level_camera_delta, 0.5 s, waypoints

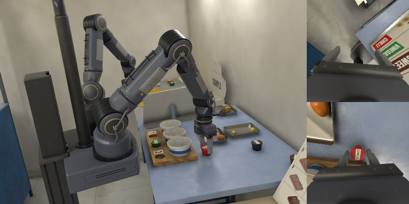R 163 592 1180, 0 100 1, 34 1 -94, 55. L -172 481 1684, 0 100 0, 82 0 -57, 110. Base. Camera 1472, -3 29 96, 99 11 0

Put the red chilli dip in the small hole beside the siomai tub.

R500473499499500500486 L500500500 B500500500
